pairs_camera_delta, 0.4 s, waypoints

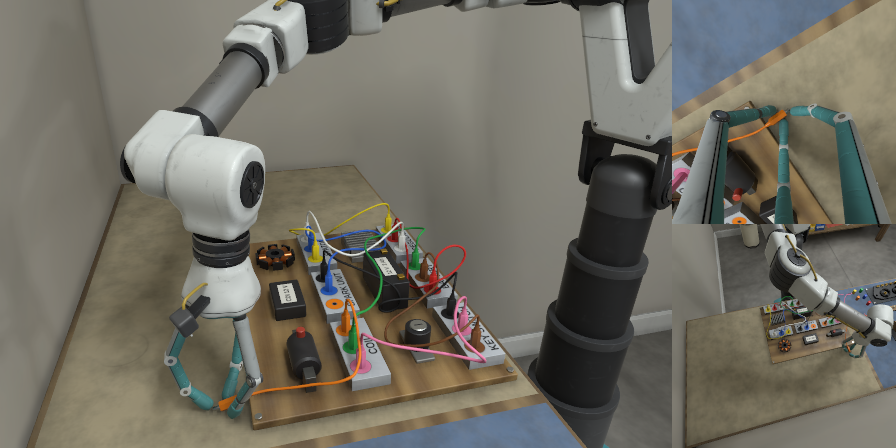R -140 217 627, -8 91 42, -71 -35 61, 20, tips 0 -20 200, 15 9 200, -9 5 200. Base. Camera 474, 0 -90 -44

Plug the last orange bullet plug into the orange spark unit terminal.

position x=-1 y=+0 z=+0 rotation rx=+0.0 ry=+0.1 rz=+0.2 grip=-2 thumb thumb_x=+0 thumb_y=+5 thumb_z=+1 index index_x=+0 index_y=+0 index_z=-1 middle middle_x=+0 middle_y=+0 middle_z=+0 | base forward=+0 left=-1 turn_left=+0.0
